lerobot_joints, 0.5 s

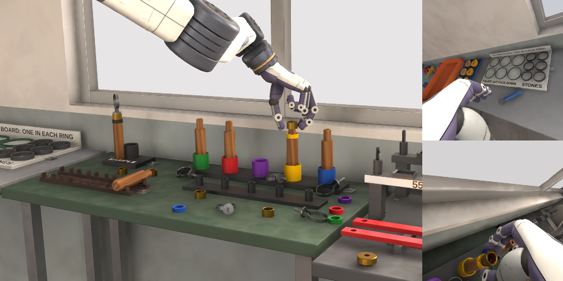R joints 6 55 8 65 16 -80 79, 391 -759 938, -1 0 -100, -17 -98 0, 28, tips 15 25 124, 24 69 125, 6 68 125, -10 40 63, -22 40 56. L joints 56 4 -45 93 17 -103 46, 609 -5 1147, 0 0 -100, -100 0 0, 96, tips 15 12 123, 21 -106 124, 4 -106 125, -13 -107 122, -28 -104 102. Torso joints 843. Base. Camera -955 -277 1220, 95 -21 -22, -23 -97 -3
{"right_j1.pos": 6.4, "right_j2.pos": 55.5, "right_j3.pos": 7.9, "right_j4.pos": 65.4, "right_j5.pos": 16.4, "right_j6.pos": -80.1, "right_j7.pos": 79.3, "right_grip.pos": 30, "right_thumb_x.pos": 15.0, "right_thumb_y.pos": 25.1, "right_thumb_z.pos": 124.4, "right_index_x.pos": 23.7, "right_index_y.pos": 68.7, "right_index_z.pos": 125.2, "right_middle_x.pos": 5.9, "right_middle_y.pos": 68.3, "right_middle_z.pos": 124.8, "right_ring_x.pos": -10.2, "right_ring_y.pos": 40.5, "right_ring_z.pos": 63.2, "right_little_x.pos": -21.6, "right_little_y.pos": 39.8, "right_little_z.pos": 56.2, "left_j1.pos": 56.1, "left_j2.pos": 4.1, "left_j3.pos": -44.8, "left_j4.pos": 92.6, "left_j5.pos": 16.7, "left_j6.pos": -103.1, "left_j7.pos": 46.4, "left_grip.pos": 100, "left_thumb_x.pos": 15.0, "left_thumb_y.pos": 12.0, "left_thumb_z.pos": 123.1, "left_index_x.pos": 21.1, "left_index_y.pos": -105.6, "left_index_z.pos": 124.2, "left_middle_x.pos": 4.0, "left_middle_y.pos": -106.2, "left_middle_z.pos": 125.3, "left_ring_x.pos": -12.6, "left_ring_y.pos": -106.9, "left_ring_z.pos": 121.5, "left_little_x.pos": -28.2, "left_little_y.pos": -104.4, "left_little_z.pos": 102.2, "t1.pos": 842.6, "forward.pos": 0.0, "left.pos": 0.0, "turn_left.pos": 0.0}

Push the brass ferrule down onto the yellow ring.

{"right_j1.pos": 5.2, "right_j2.pos": 57.3, "right_j3.pos": 10.0, "right_j4.pos": 68.9, "right_j5.pos": 17.8, "right_j6.pos": -83.7, "right_j7.pos": 78.5, "right_grip.pos": 20, "right_thumb_x.pos": 15.0, "right_thumb_y.pos": 30.2, "right_thumb_z.pos": 124.4, "right_index_x.pos": 23.7, "right_index_y.pos": 63.9, "right_index_z.pos": 125.2, "right_middle_x.pos": 5.9, "right_middle_y.pos": 64.2, "right_middle_z.pos": 124.8, "right_ring_x.pos": -10.2, "right_ring_y.pos": 40.6, "right_ring_z.pos": 65.8, "right_little_x.pos": -20.8, "right_little_y.pos": 38.5, "right_little_z.pos": 59.7, "left_j1.pos": 56.2, "left_j2.pos": 4.1, "left_j3.pos": -44.8, "left_j4.pos": 92.6, "left_j5.pos": 16.7, "left_j6.pos": -103.1, "left_j7.pos": 46.4, "left_grip.pos": 100, "left_thumb_x.pos": 15.0, "left_thumb_y.pos": 12.0, "left_thumb_z.pos": 123.1, "left_index_x.pos": 21.1, "left_index_y.pos": -105.6, "left_index_z.pos": 124.2, "left_middle_x.pos": 4.0, "left_middle_y.pos": -106.2, "left_middle_z.pos": 125.3, "left_ring_x.pos": -12.6, "left_ring_y.pos": -106.9, "left_ring_z.pos": 121.5, "left_little_x.pos": -28.2, "left_little_y.pos": -104.4, "left_little_z.pos": 102.2, "t1.pos": 842.6, "forward.pos": 0.0, "left.pos": 0.0, "turn_left.pos": 0.0}
